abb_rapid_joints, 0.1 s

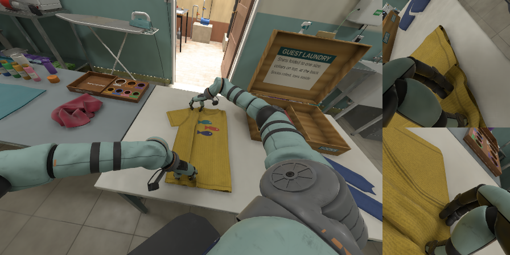R joints 50 66 -36 60 -95 68 111, 596 -443 813, 0 0 -100, 77 64 0, 34, tips 12 15 105, 18 62 105, 4 61 105. L joints 96 14 -92 97 107 -43 -13, 289 -170 814, 0 -1 -100, 48 88 -1, 34, tips 12 -15 105, 18 -62 106, 3 -61 106. Torso joints 196. Base. Head -34 40. Camera 157 -49 1313, 50 -43 -75, -56 -83 10
T_ROB_R: MoveAbsJ [49.7,66.0,-35.9,59.6,-95.5,67.9,110.6], vmax, fine, tool0;
T_ROB_R: g_MoveTo 33.6;
T_ROB_R: Set_thumb [12.3,15.4,104.8];
T_ROB_R: Set_index [17.7,62.0,105.2];
T_ROB_R: Set_middle [3.6,61.2,105.1];
T_ROB_L: MoveAbsJ [95.7,13.7,-92.0,96.5,107.4,-42.8,-13.1], vmax, fine, tool0;
T_ROB_L: g_MoveTo 33.9;
T_ROB_L: Set_thumb [12.4,-15.1,104.9];
T_ROB_L: Set_index [17.8,-62.0,105.9];
T_ROB_L: Set_middle [3.2,-61.3,105.5];
Set_torso [195.8];
Set_base [0.0,0.0,0.0];
Set_head [-34.4,40.1];

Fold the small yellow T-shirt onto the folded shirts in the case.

T_ROB_R: MoveAbsJ [49.7,65.8,-36.1,59.2,-95.5,67.9,110.3], vmax, fine, tool0;
T_ROB_R: g_MoveTo 0.0;
T_ROB_R: Set_thumb [15.4,48.3,92.7];
T_ROB_R: Set_index [16.7,42.8,99.7];
T_ROB_R: Set_middle [3.6,52.2,102.1];
T_ROB_L: MoveAbsJ [95.4,13.5,-92.1,96.2,107.4,-42.9,-13.3], vmax, fine, tool0;
T_ROB_L: g_MoveTo 0.0;
T_ROB_L: Set_thumb [16.4,-53.0,89.7];
T_ROB_L: Set_index [16.8,-38.4,97.2];
T_ROB_L: Set_middle [3.7,-48.6,100.9];
